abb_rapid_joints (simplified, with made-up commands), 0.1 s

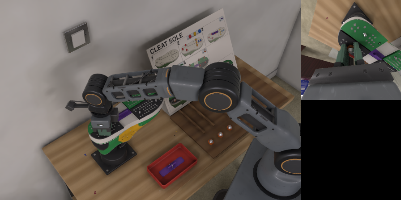R joints -19 43 68 0 69 169, 598 180 227, 0 0 -100, 50 -87 0, 18. Torso joints 516. Camera 141 633 1118, 34 -54 -77, -85 -52 -1
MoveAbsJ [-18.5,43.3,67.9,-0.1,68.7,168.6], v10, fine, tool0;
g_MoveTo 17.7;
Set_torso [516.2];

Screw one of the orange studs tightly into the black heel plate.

MoveAbsJ [-18.5,43.4,67.9,0.0,68.7,169.5], v10, fine, tool0;
g_MoveTo 32.7;
